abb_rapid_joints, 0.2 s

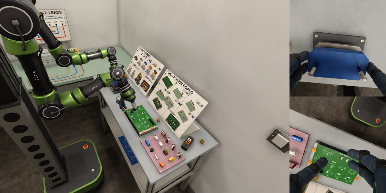R joints 0 -8 120 -34 -90 -125, 433 -283 193, 0 0 -100, -48 88 0, 35, tips 0 -27 145, 12 26 147, -12 26 147. L joints 3 10 82 40 -93 89, 528 179 88, 0 1 -100, 1 -100 -1, 97, tips 0 57 146, 12 -57 147, -12 -57 146. Torso joints 808. Base. Camera 164 -872 847, 41 64 -64, 87 -49 7
T_ROB_R: MoveAbsJ [0.0,-7.9,120.0,-34.4,-90.2,-125.3], vmax, fine, tool0;
T_ROB_R: g_MoveTo 35.4;
T_ROB_R: Set_thumb [0.0,-26.8,145.3];
T_ROB_R: Set_index [11.5,25.7,146.8];
T_ROB_R: Set_middle [-11.5,25.7,146.8];
T_ROB_L: MoveAbsJ [3.4,10.0,82.2,39.5,-93.5,89.0], vmax, fine, tool0;
T_ROB_L: g_MoveTo 96.9;
T_ROB_L: Set_thumb [0.0,57.1,145.6];
T_ROB_L: Set_index [11.5,-56.9,146.8];
T_ROB_L: Set_middle [-11.5,-56.9,146.5];
Set_torso [808.2];
Set_base [0.0,0.0,0.0];

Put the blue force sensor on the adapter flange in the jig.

T_ROB_R: g_MoveTo 35.3;
T_ROB_R: Set_thumb [0.0,-27.0,145.3];
T_ROB_R: Set_index [11.5,25.6,146.9];
T_ROB_R: Set_middle [-11.5,25.6,146.9];
T_ROB_L: MoveAbsJ [3.4,10.1,78.7,39.4,-90.7,86.9], vmax, fine, tool0;
T_ROB_L: g_MoveTo 82.1;
T_ROB_L: Set_thumb [0.0,43.6,146.6];
T_ROB_L: Set_index [11.5,-45.5,147.8];
T_ROB_L: Set_middle [-11.5,-47.1,147.4];
